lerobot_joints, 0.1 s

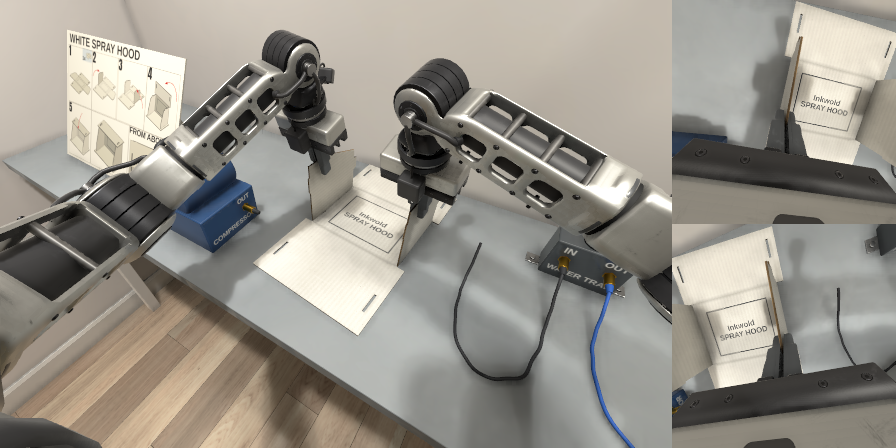R joints 74 4 -70 77 -128 102 83, 519 12 116, 27 -9 -96, -32 -95 0, 2. L joints 59 26 -38 79 -132 100 11, 583 202 117, 26 -9 -96, -32 -95 0, 2. Torso joints 355. Base. Head 18 45. Camera 118 25 451, 68 22 -70, 31 -95 0
{"right_j1.pos": 73.7, "right_j2.pos": 3.6, "right_j3.pos": -69.6, "right_j4.pos": 76.8, "right_j5.pos": -127.8, "right_j6.pos": 102.4, "right_j7.pos": 82.7, "right_grip.pos": 2, "left_j1.pos": 59.1, "left_j2.pos": 25.9, "left_j3.pos": -37.8, "left_j4.pos": 78.6, "left_j5.pos": -131.7, "left_j6.pos": 100.1, "left_j7.pos": 10.6, "left_grip.pos": 2, "t1.pos": 354.8, "forward.pos": 0.0, "left.pos": 0.0, "turn_left.pos": 0.0, "pan.pos": 17.9, "tilt.pos": 44.5}

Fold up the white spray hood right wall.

{"right_j1.pos": 74.5, "right_j2.pos": 10.0, "right_j3.pos": -71.6, "right_j4.pos": 84.3, "right_j5.pos": -124.0, "right_j6.pos": 102.8, "right_j7.pos": 85.1, "right_grip.pos": 0, "left_j1.pos": 58.7, "left_j2.pos": 23.7, "left_j3.pos": -39.1, "left_j4.pos": 81.6, "left_j5.pos": -132.5, "left_j6.pos": 101.6, "left_j7.pos": 14.8, "left_grip.pos": 0, "t1.pos": 354.0, "forward.pos": 0.0, "left.pos": 0.1, "turn_left.pos": 0.0, "pan.pos": 17.9, "tilt.pos": 44.5}
